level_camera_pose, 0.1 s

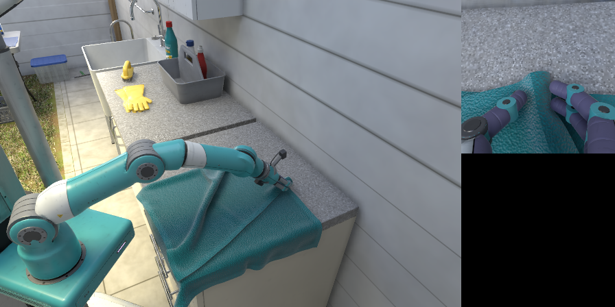R 173 682 790, 62 67 41, 51 5 -86, 21, tips 0 -18 123, 10 17 123, -10 18 124. Camera 1578, 0 58 81, 100 0 0
R543670448562567541551505414021t500500500i500500500m500500500

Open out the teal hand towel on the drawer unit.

R543670448562567541551505414010t500506500i500494500m500494500
